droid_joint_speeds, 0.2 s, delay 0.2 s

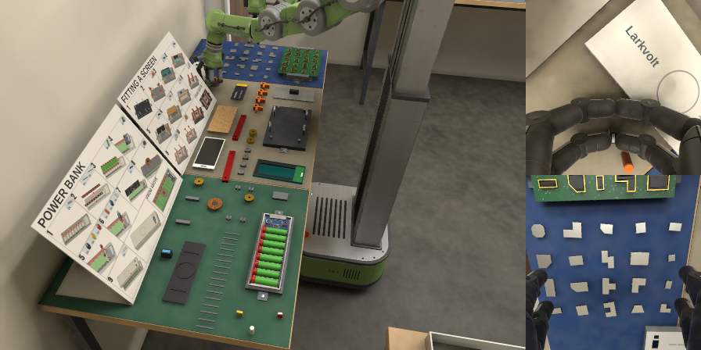R joints 21 -17 64 69 115 154 4, 446 -335 138, 0 0 -100, 0 100 0, 126, tips 18 -74 147, 18 74 147, -18 74 147, -18 -74 147. L joints -35 47 6 26 143 86 -31, 602 -103 13, 21 10 -97, 72 -69 8, 0, tips 19 8 130, 18 -5 130, -18 -9 132, -18 10 131. Torso joints 759. Base. Camera 146 1271 899, 12 -71 -69, -98 -18 1

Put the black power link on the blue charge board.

[0.00, 0.00, 0.00, 0.00, 0.00, 0.00, 0.00, 0.00, 0.000, 0.000, 0.000, 0.000, 0.000, 0.000, 0.000, 0.000, 0.000, 0.000, 0.000, 0.000, -0.04, -0.58, 0.80, 0.42, -0.35, 0.84, -0.46, 1.00, 0.000, 0.000, 0.000, 0.000, 0.000, 0.000, 0.000, 0.000, 0.000, 0.000, 0.000, 0.000, 0.000, 0.000, 0.000, 0.00]
